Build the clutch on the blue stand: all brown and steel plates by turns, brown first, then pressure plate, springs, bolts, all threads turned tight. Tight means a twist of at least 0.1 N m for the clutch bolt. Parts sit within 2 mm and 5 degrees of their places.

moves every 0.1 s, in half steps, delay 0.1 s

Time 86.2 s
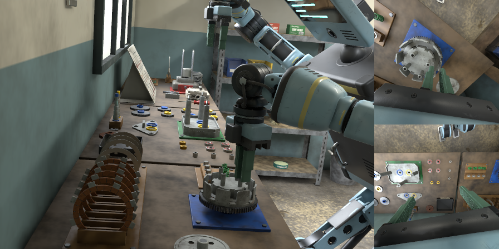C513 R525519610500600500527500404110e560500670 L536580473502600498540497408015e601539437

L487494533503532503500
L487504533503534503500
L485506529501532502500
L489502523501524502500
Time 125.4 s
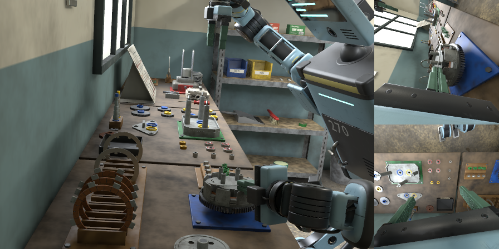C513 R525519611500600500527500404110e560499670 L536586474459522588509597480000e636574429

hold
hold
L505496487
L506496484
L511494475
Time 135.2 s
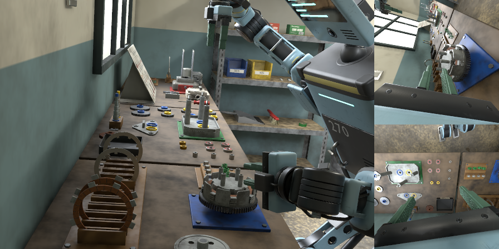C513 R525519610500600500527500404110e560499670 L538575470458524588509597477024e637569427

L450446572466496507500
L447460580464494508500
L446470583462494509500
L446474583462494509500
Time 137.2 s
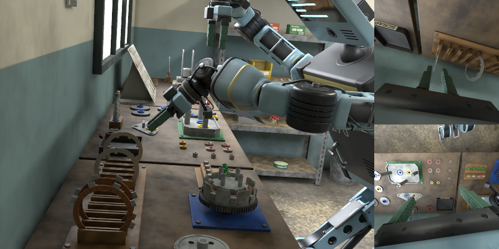C513 R525519610500600500527500404110e560499670 L478575539431572498505501400024e570540485

L468538497e495520531
L479526497e498512519
L488514499
hold
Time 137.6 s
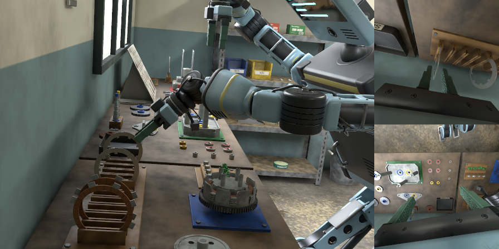C513 R525519610500600500527500404110e560499670 L471583539430571495505498400024e569544493

L499502498
hold
hold
hold
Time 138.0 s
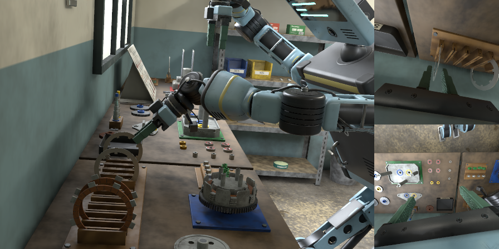C513 R525519610500600500527500404110e560499670 L470584539430571495505498400024e569544493

L502500499501498502500
L504498498501498502476
hold
hold
hold
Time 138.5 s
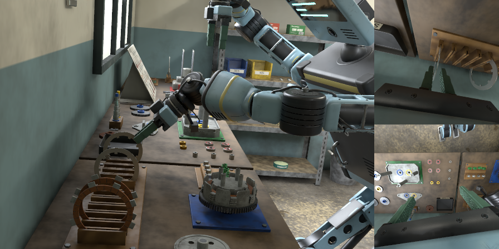C513 R525519610500600500527500404110e560499670 L471583539430571495506498400010e569544492

hold
L500498500
L500492500
L501468502
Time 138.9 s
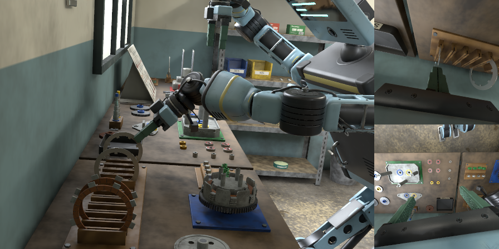C513 R525519610500600500527500404110e560499670 L471583539430571495506498400000e569544492

L506446499503500501500
L532438492514502498500
L558442482525504493500
L570452474533506491500e526492400
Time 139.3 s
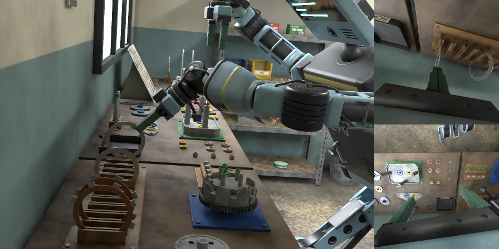C513 R525519611500600500527500404110e560499670 L473574538430571498505503400000e570540488

L574464474538506491500
L573474468538506491500
L573480462537506489500
L570486452537506489500
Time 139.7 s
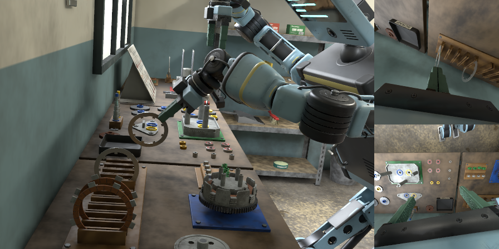C513 R525519610500600500527500404110e560499670 L488565533434573519502528404000e577541467

L568488447538506491500
L567492440538508491500e571532414
L565496435537508489500
L562500429537506489500
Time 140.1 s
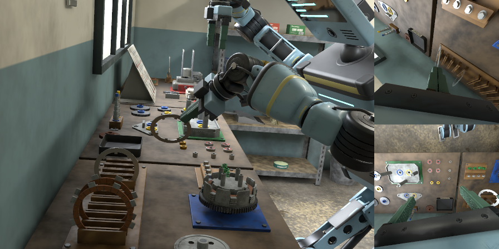C513 R525519610500600500527500404110e560499670 L503563522440568542501553415000e590548449

L561504428538506491500
L559504427538506491500
L556506426538506491500
L552510423538506491500
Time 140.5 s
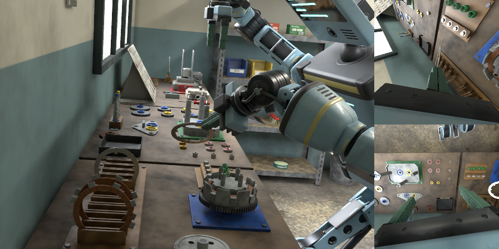C513 R525519610500600500527500404110e560499670 L516563507447558562501573432000e608556435

L550512422535506490500e581526469
L544514420535506490500e575524476
L543518421536506492500e565524483
L541524422535506490500e557524489
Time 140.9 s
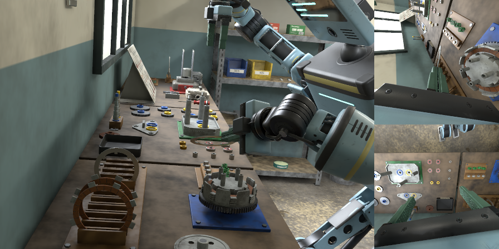C513 R525519610500600500527500404110e560499670 L527565490453542577504589454000e625562428

L536528426533506491500
L526540446526504495500
L515552466518502496500
L508548483
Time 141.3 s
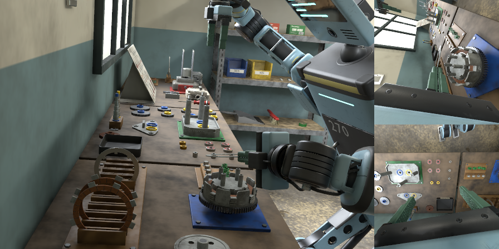C513 R525519610500600500527500404110e560499670 L535572475458525587508597476000e635568427

L502538495
L499522503
L499510503
hold
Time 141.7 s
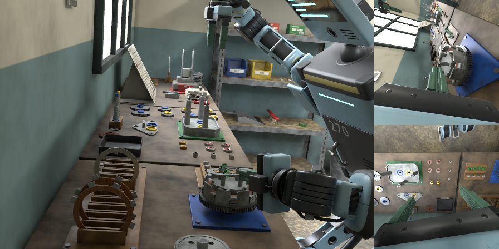C513 R525519610500600500527500404110e560499670 L536580473458522588509598480000e636571428

L500502500
hold
L500500500
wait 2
L500508500
L498516501
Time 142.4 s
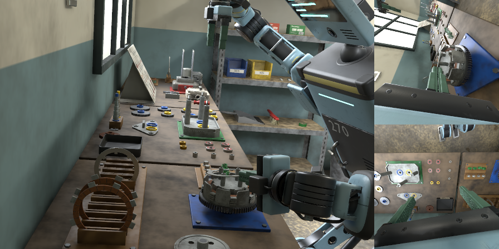C513 R525519610500600500527500404110e560499670 L536580473459522588509597479000e636572428

L498520501
L500518500
L500512500
L500508500
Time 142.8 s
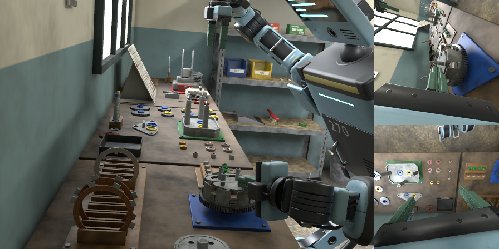C513 R525519610500600500527500404110e560499670 L536584473459522588509597479000e636573429

hold
L500502500
hold
hold
L500500500502500499510
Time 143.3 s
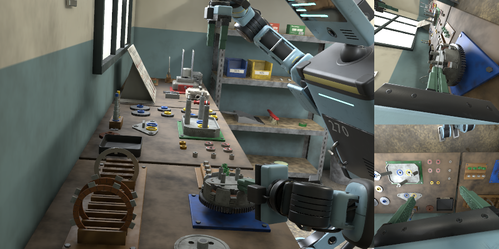C513 R525519610500600500527500404110e560499670 L536585473459522588509597479000e636574429

L500500500502500499508
hold
hold
L503500492
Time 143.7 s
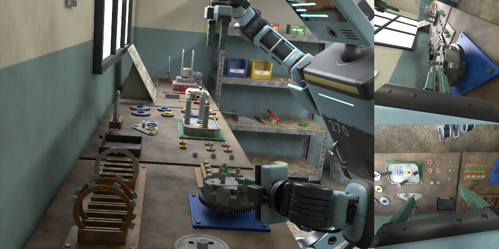C513 R525519610500600500527500404110e560499670 L536585474459522588509598480006e636574429

L507496481
L511478475497500499518e508478490
L511448477e508466485
L499424483492500502500e498460486
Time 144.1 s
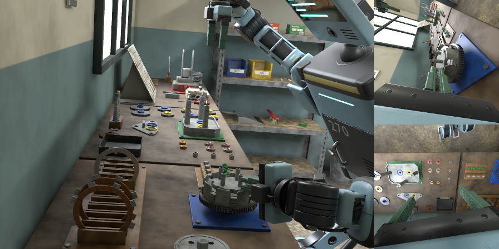C513 R525519610500600500527500404110e560499670 L538583470459522588509597480006e637572428

L481420482479498503500
L464430484469496505500
L455448483464494508500
L451464485462494509500
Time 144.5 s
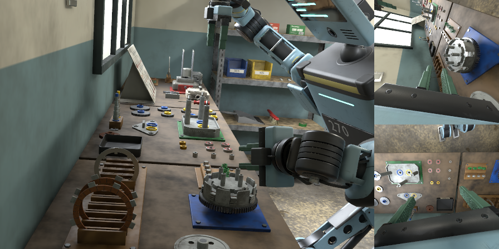C513 R525519610500600500527500404110e560499670 L533566466456536583507593464024e633563426

L450472482462494509500
L451478479462494509500
L449482475462494509500
L449486471462494509500
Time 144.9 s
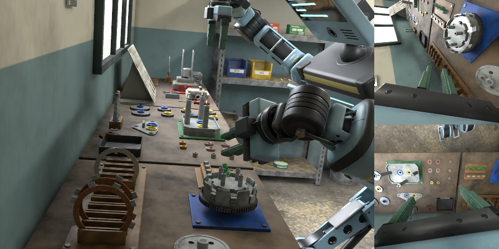C513 R525519610500600500527500404110e560499670 L522560461450554568504579439024e623557427

L448486469462494509500
L450490468462494509500
L448494469463494511500
L448500469463494511500e471474513
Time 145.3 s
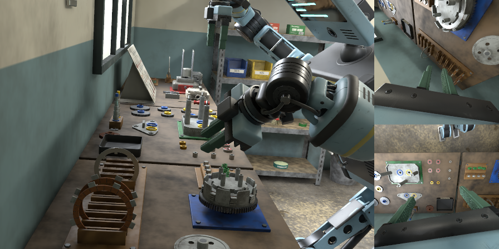C513 R525519610500600500527500404110e560499670 L511558455445568549502560420024e614551430

L447506472462494509500
L447512476460494510500
L445522481461494511500
L445534486463494511500
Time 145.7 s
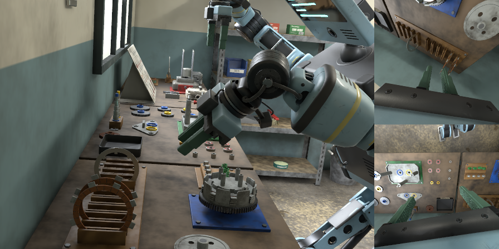C513 R525519610500600500527500404110e560499670 L500560449438574526502535406024e607546434

L443546491463494511500
L442554494465496510500
L442558498468496508500
L446556498474496505500
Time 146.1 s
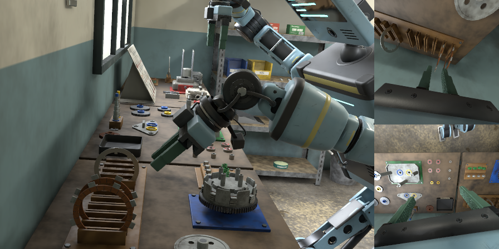C513 R525519610500600500527500404110e560499670 L488570447433574504503509400024e600548439

L451552499483496506500
L459544497493498503500e471508529
L468534497
L479520497
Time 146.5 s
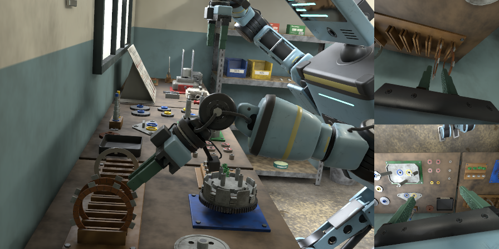C513 R525519610500600500527500404110e560499670 L478580446431572495505498400024e593551445

L489512501
hold
L500500500
hold
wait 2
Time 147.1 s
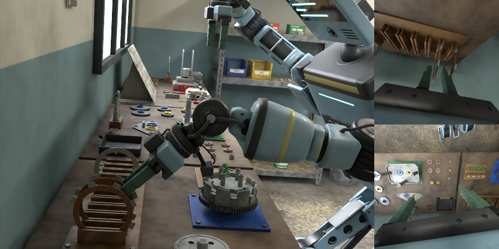C513 R525519610500600500527500404110e560499670 L476582446431572495505499400024e590551448

L501500502498498501476
hold
L500500500500500500500
hold
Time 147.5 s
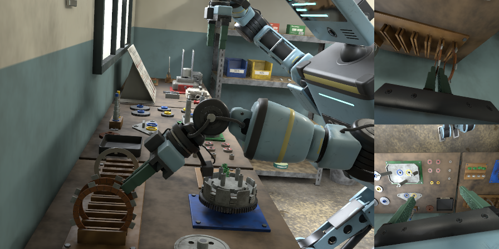C513 R525519610500600500527500404110e560499670 L476582446431572494506498400002e591551448

L500500500
L500498500
L500492500
L501470502
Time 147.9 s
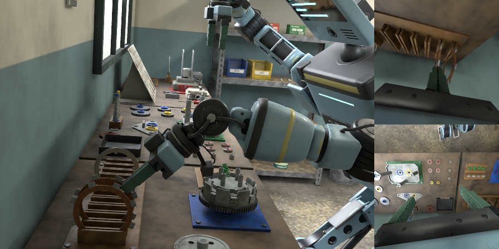C513 R525519610500600500527500404110e560499670 L476582446431572495506498400002e591551448

L505448502502500499500
L527438501514502496500
L554444502528504494500
L568456499534506493500
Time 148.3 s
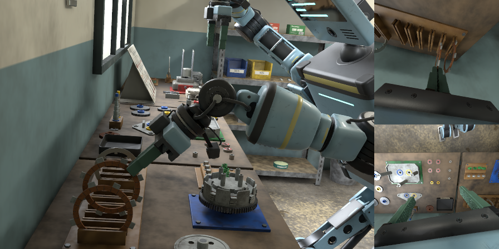C513 R525519611500600500527500404110e560499670 L478573446432573498505502400002e591547446

L572470499536506492500
L571478505537506489500e549504462
L568484508537506489500e546504466
L566486514538506491500e543508469
